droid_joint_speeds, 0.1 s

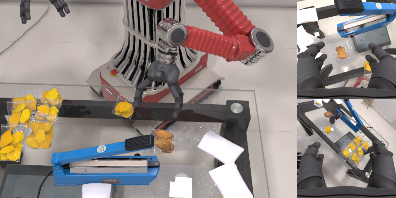R joints 65 28 -33 129 71 -84 67, 504 2 308, 24 75 -62, 94 -4 33, 126, tips 18 -74 147, 18 74 147, -18 74 147, -18 -74 147. L joints -3 57 35 139 -129 99 -40, 437 487 202, 46 23 -86, 48 -88 3, 110, tips 18 63 146, 18 -63 147, -18 -63 147, -18 63 147. Torso joints 165. Camera 956 1052 1192, -41 -48 -78, -74 67 -2

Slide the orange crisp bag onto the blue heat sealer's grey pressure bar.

[0.00, 0.00, 0.00, 0.00, 0.00, 0.00, 0.00, 0.00, 0.000, 0.000, 0.000, 0.000, 0.000, 0.000, 0.000, 0.000, 0.000, 0.000, 0.000, 0.000, -0.33, -0.30, -0.38, 0.13, -0.65, -0.06, 0.43, 0.12, 0.000, 0.000, 0.000, 0.000, 0.000, 0.000, 0.000, 0.000, 0.000, 0.000, 0.000, 0.000, 0.000]
